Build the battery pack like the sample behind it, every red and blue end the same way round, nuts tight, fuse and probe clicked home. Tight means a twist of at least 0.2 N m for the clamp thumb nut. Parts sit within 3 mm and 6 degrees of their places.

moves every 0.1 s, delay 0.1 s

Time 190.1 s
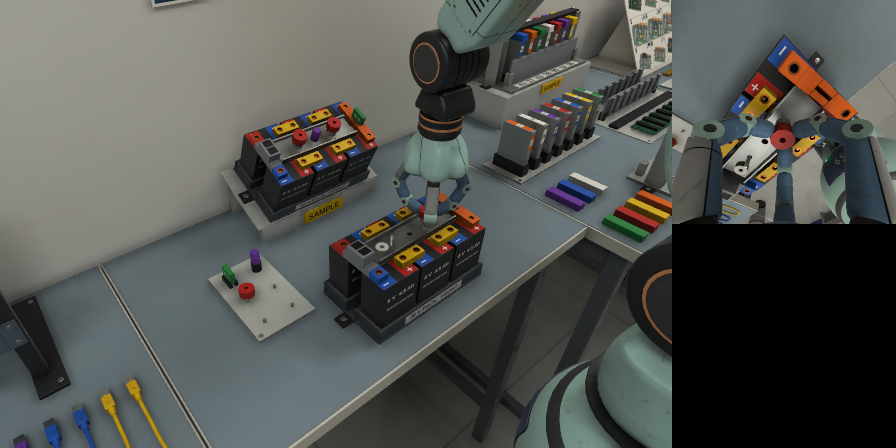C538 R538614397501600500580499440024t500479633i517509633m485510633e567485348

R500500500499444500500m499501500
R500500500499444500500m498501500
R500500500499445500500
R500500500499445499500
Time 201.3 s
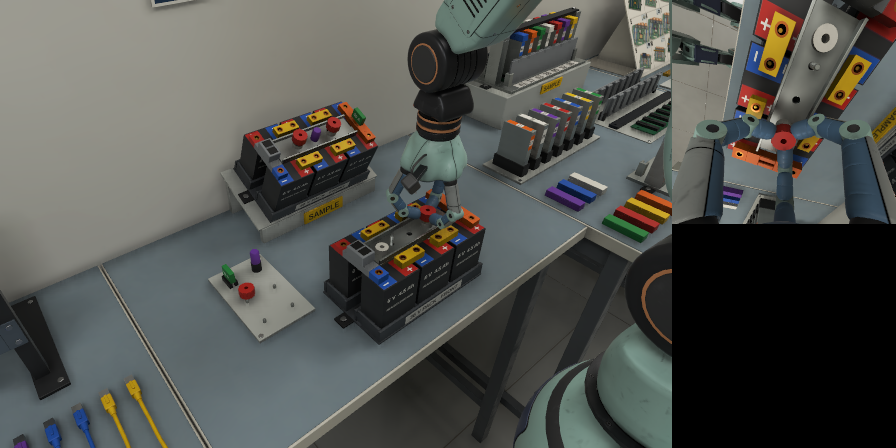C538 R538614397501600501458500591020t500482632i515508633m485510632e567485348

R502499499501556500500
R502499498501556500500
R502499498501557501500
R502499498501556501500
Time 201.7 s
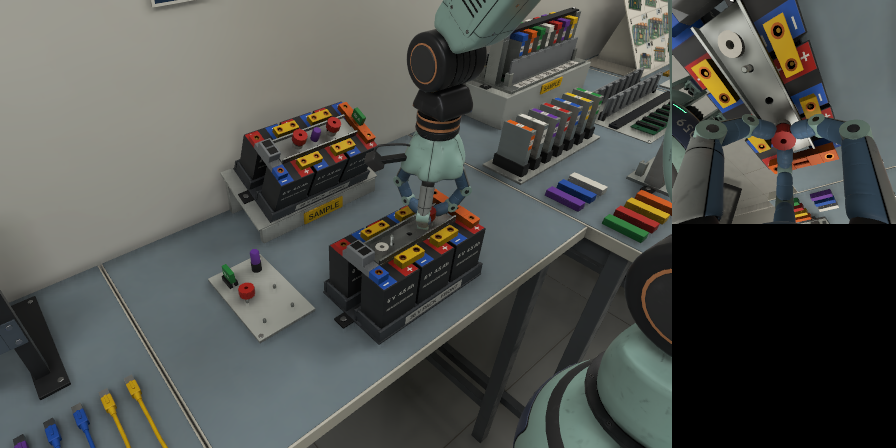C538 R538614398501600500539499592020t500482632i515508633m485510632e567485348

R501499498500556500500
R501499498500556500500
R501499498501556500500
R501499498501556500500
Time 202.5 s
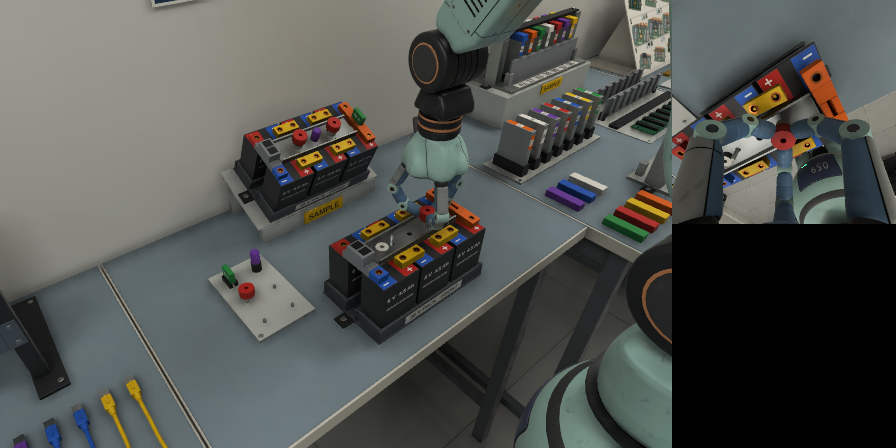C538 R538614398501600500588499452020t500481633i515507633m485509632e567485348

R500499499500468500500t500496500i503503500m496502500
R500500499499448499500
R500500500499445499500t500499500i502502500
R500500500499445500500
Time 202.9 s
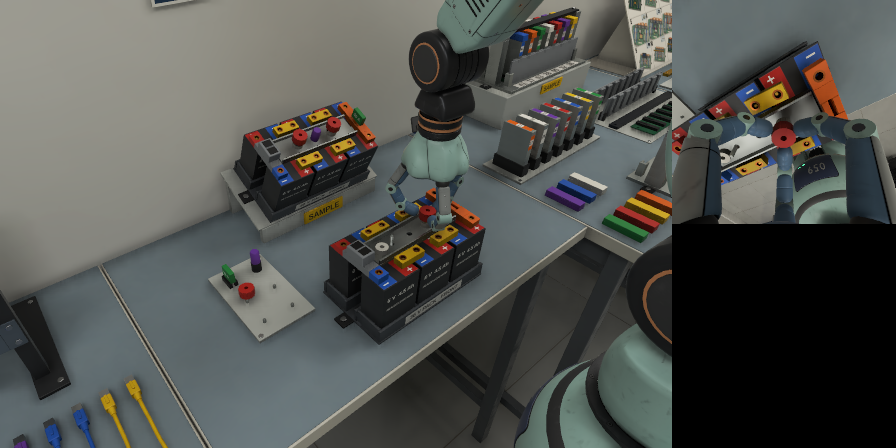C538 R538614397501600501597499475028t500477633i519510633m482511632e567485348

R500500500499444500500
R500500500500444500500
R500500500500444500500
R500500500499445499500
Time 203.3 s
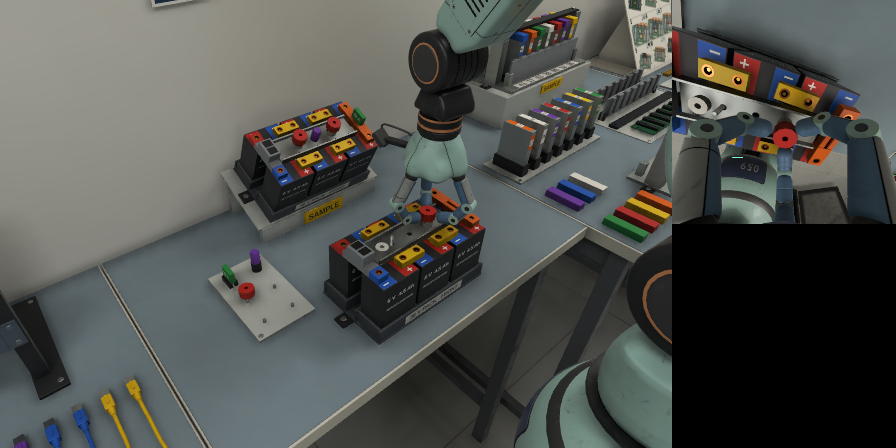C538 R538614397501600501584499555030t500477633i520511633m481512633e567485348

R500500500499444499500
R500500500500444500500i499500499
R500500500500444500500
R500500500499444499500
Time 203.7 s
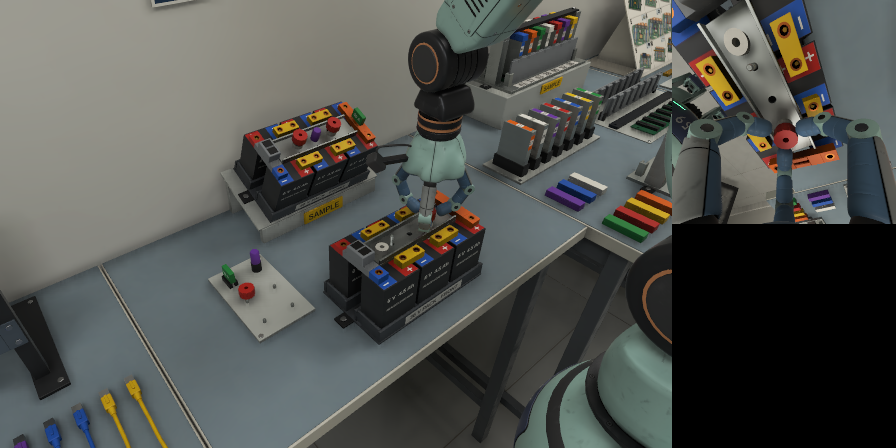C538 R538614397501600501516499599030t500477633i520511633m481512633e567485348

R500500501499444499500
R500500501499445499500
R500500500500444500500
R500500499500444500500
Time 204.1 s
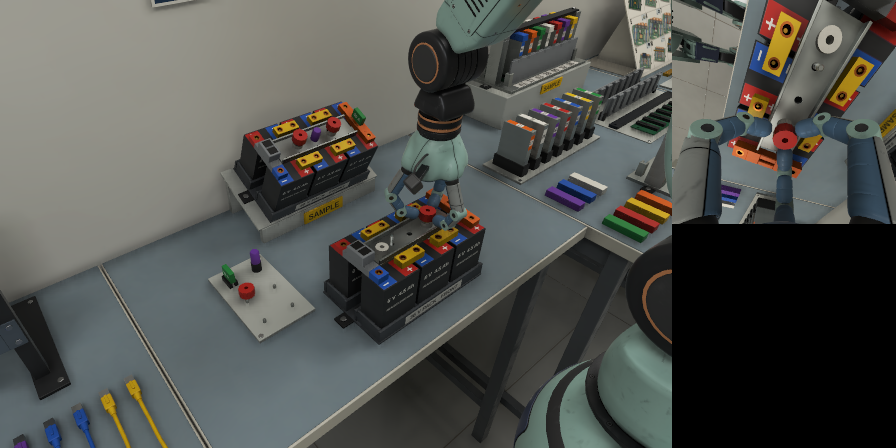C538 R538614397501600500438501578029t500477633i519511632m481512633e567485348

R500500500499444499500
R500500500499445499500
R500500500499444499500m500499500
R500500500500444500500
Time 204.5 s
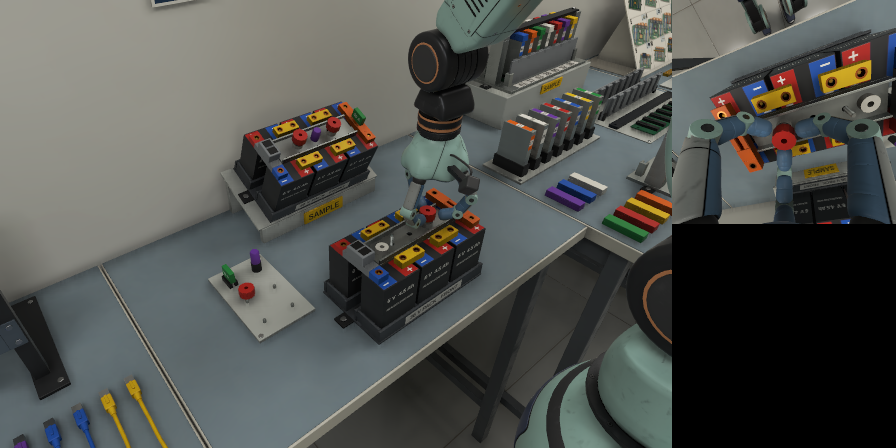C538 R538614397501600500400501507029t500477633i519511632m481512633e567485348

R500500500500444500500
R500500500499444499500
R500500500499444499500
R500500500500444500500
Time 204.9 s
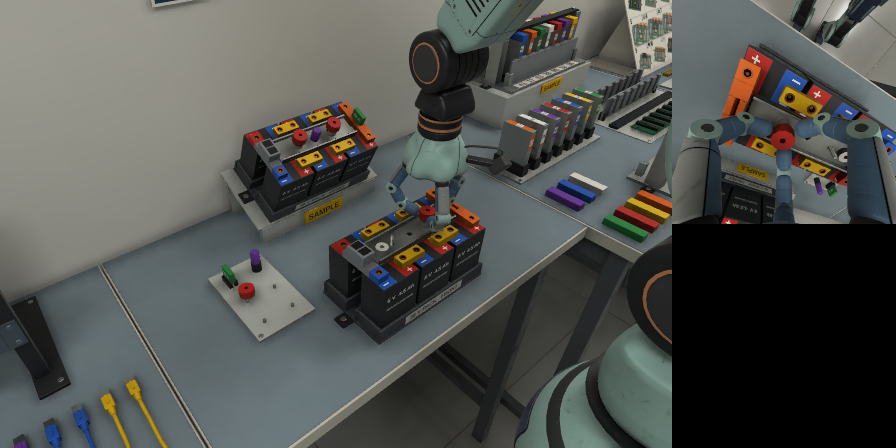C538 R538614397501600500428501431029t500477633i519511632m481511633e567485348

R500500500500443500500
R500500500500444499500
R500500500499448499500t500505500i496498500m504498500
R500500500499466500500
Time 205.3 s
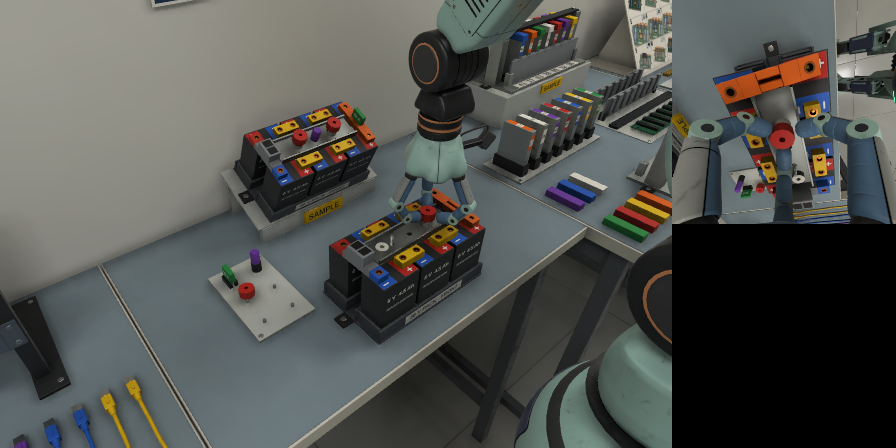C538 R538614397501600501503501400029t500477633i519511632m481511633e567485348

R500500500500485500500t500502500i496498500m504498500
Rt500499499i496498500m502499500
Rt500502498i498498498m503498498
Rt500508495i492495494m510495493
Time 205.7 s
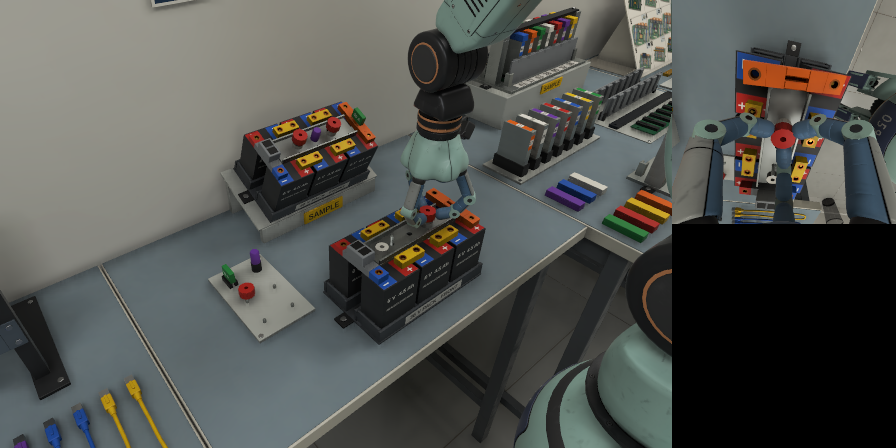C538 R538614397501600501534500406023t500479633i516509633m484509633e567485348

Rt500511494i488493491m513493491
R500500500500504500500t500511493i487492490m514493490
R501499500500523500500t500512493i485491489m515492489
R501499500500544501500m516491489
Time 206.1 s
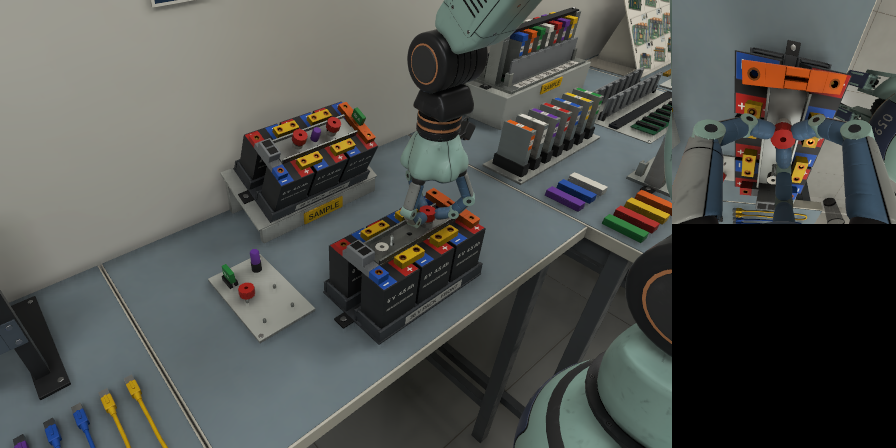C538 R538614397501600501532500405020t500481632i515508632m485509632e567485348

R501499500501554501500t500513492i484491487m517490487
R501499500501557500500t500515490i482489485m519489485
R501499499500557500500t500516489i480488483m521488482
R501499499500557501500t500517488i479487481m522487481
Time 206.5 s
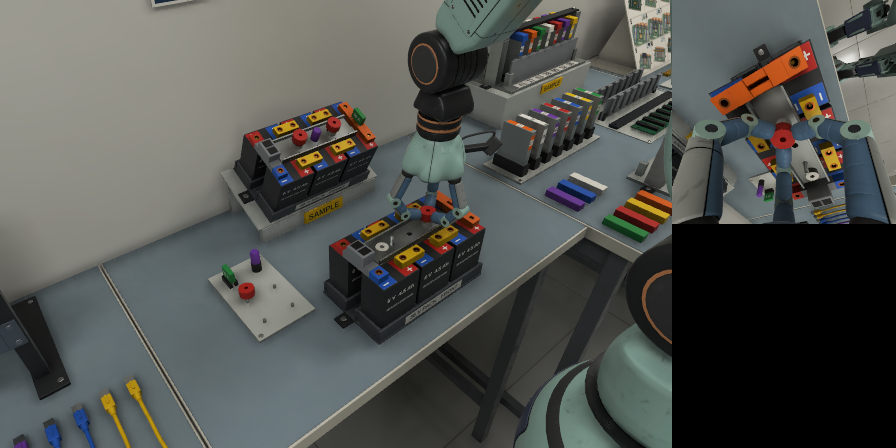C538 R538614397501600501461501408020t500481632i515509632m485509632e567485348

R502499499501557501500
R502499499501556500500
R502499499500557500500
R502499499500556501500
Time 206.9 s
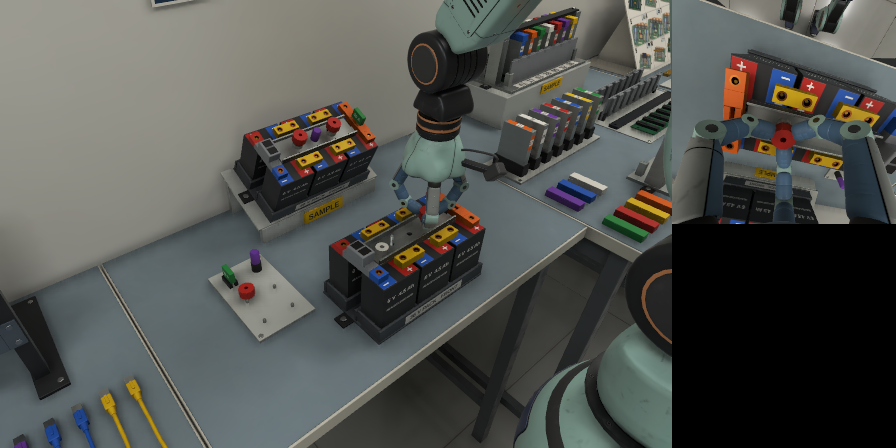C538 R538614398501600501405502467020t500482632i514509632m485509632e567485348

R502499499501556501500
R501499498501557500500
R501499498500557500500
R501499498500557501500
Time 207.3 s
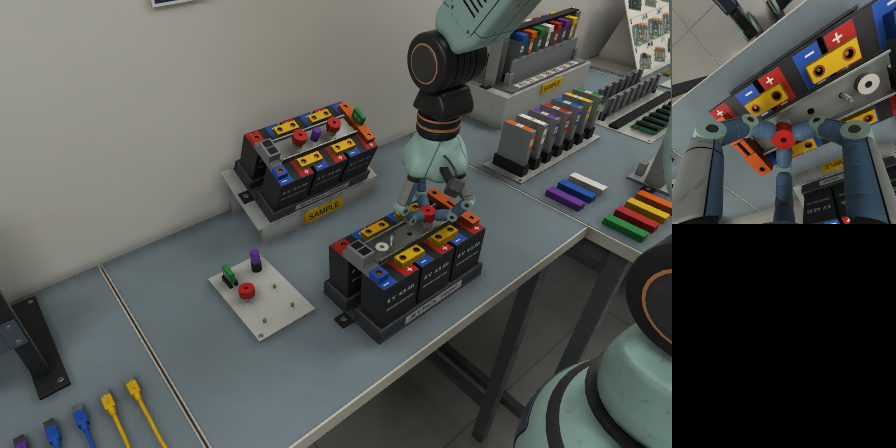C538 R538614398501600501412501548020t500482632i515509632m485509632e567485348

R501499498501556501500
R501499498501556500500
R501499498501556500500
R501499498501558500500
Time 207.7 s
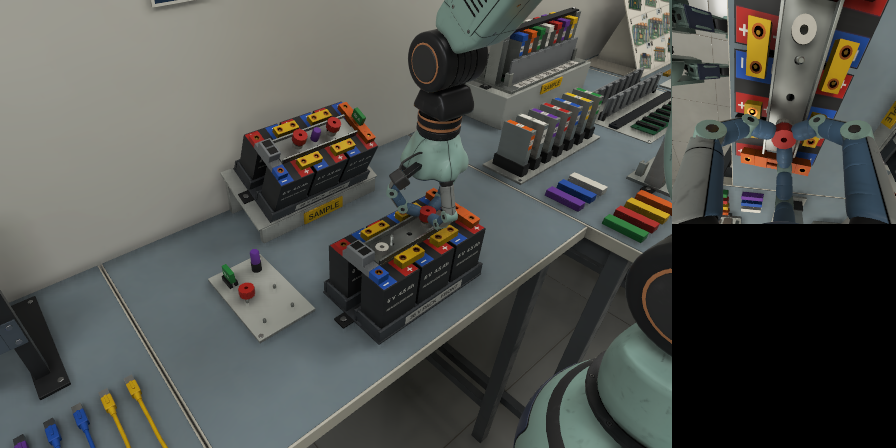C538 R538614398501600500476500597020t500482632i515509632m485509632e567485348

R501499498501557501500
R500499498501557501500
R500499499501557500500
R500499499500557500500
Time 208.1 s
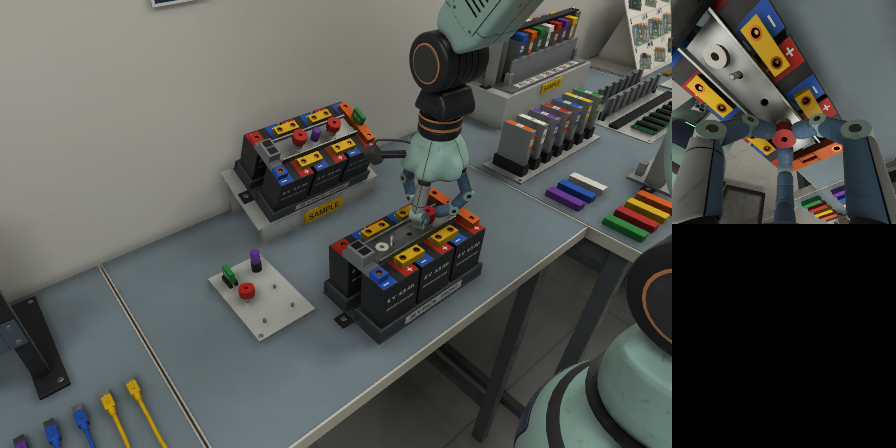C538 R538614397501600501556499583020t500482632i516509632m487510632e567485348

R500499499500558500500
R500500499500554500500t500516489i473492479m517482480
R500499499501542500500
R500499500501528500500i471495479m515479480
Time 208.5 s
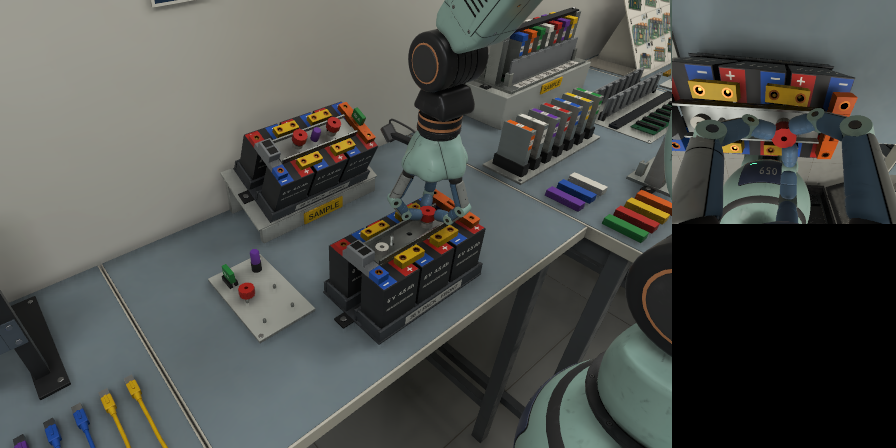C538 R538614397501600500599499515021t500482632i520503632m490513632e567485348

R500499500500521500500
R500500500500498500500i471497479m514478480
hold
Ri471497479m515477480
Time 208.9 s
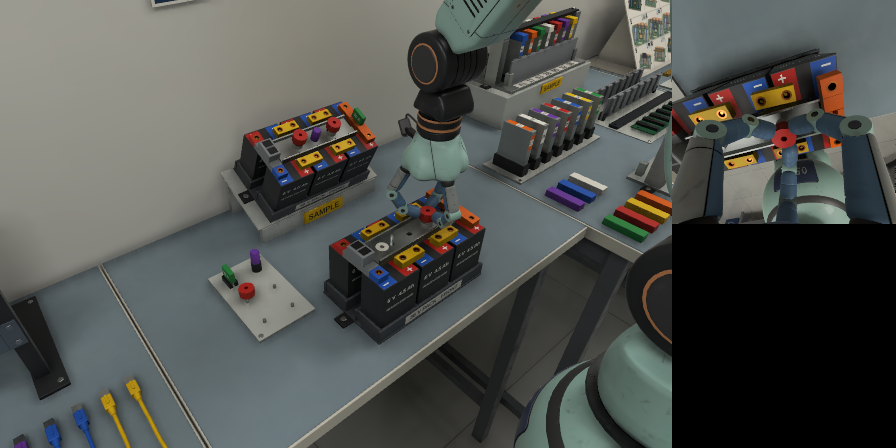C538 R538614397501600501600499492020t500482632i519503632m489513632e567485348

hold
hold
R500500499500509500500i471498479m515477479
R500500499500518500500
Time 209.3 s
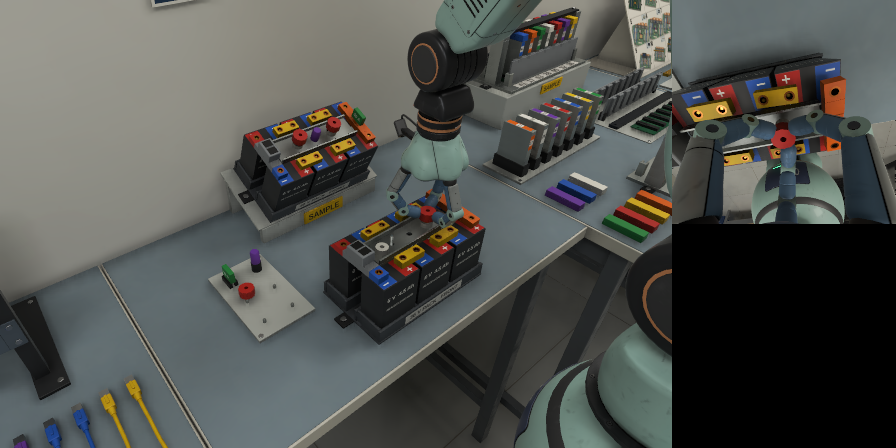C538 R538614398502600501600498494020t500482632i518504632m488513632e567485348

R500500499501521501500i471499479m514475479
R500500500500494500500
Ri470500479
hold
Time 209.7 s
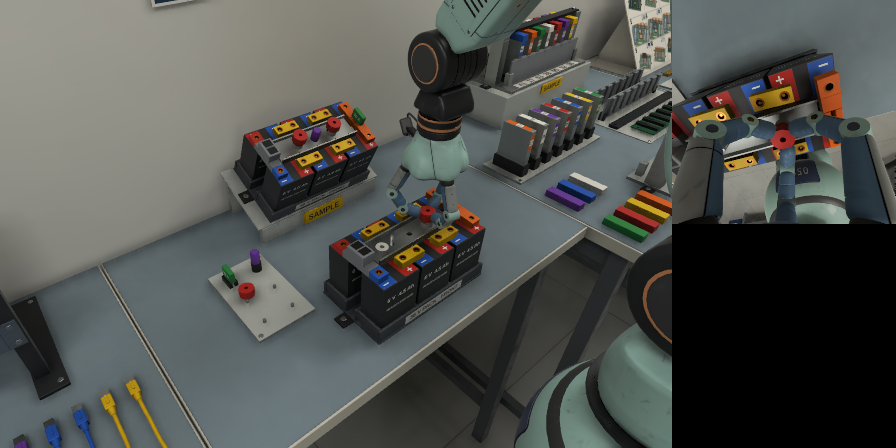C538 R538614398502600500599498489020t500482632i516506632m486512632e567485348

hold
hold
R500500497500494500500t500510494i482497488m513484487
R500500496500488500500t500502499i496500499m502497499
R500500496500491500500t500498500i502500500m499501500
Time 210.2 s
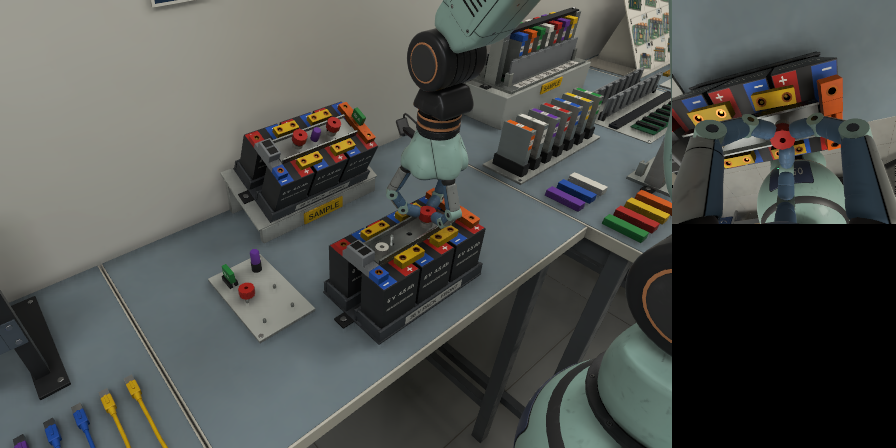C538 R538614398502600500600498494020t500482633i515506632m486512632e567485349

R500498496t500496500i503501500m497503500
R501490498t500496500i503502499m497503500
R501481502500502501500t500500499i499500499m499501500
R500478513500510501500t500494500i505505499m493503500
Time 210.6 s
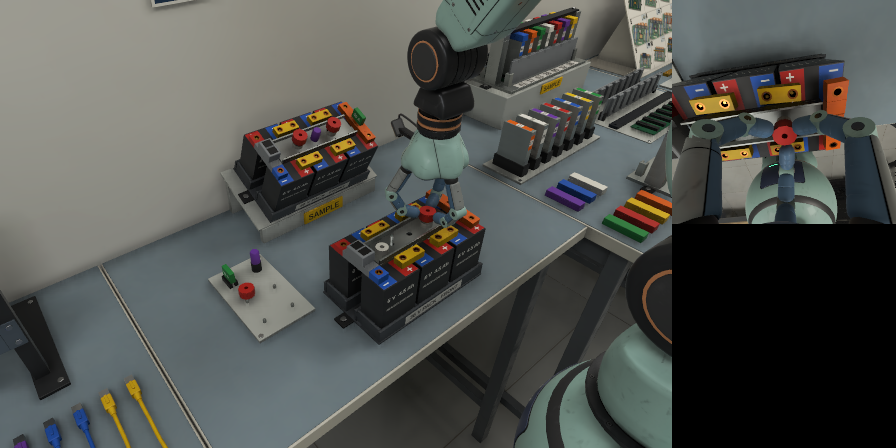C538 R538612397502600500600498501027t500478633i520508633m484513633e568485347

R499482524500518500500i505505500m493501500
R499493535500525500500i505505500
R499505540500529500500
R499516536499526500500i501502500m498499500
